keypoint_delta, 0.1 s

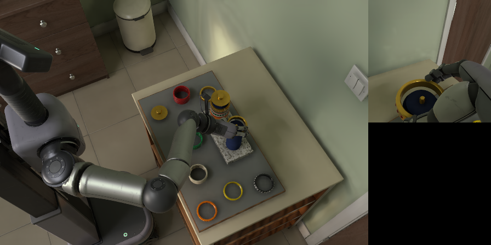R 126 1122 585, 43 75 51, 82 -7 -57, 64, tips 13 2 105, 19 76 106, 5 82 105, -8 36 47. Base. Camera 2117, -4 88 47, 100 5 0

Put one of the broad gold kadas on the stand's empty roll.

R500535500512499492488501509t500507500i500500500m500494500r500500500 B500500500
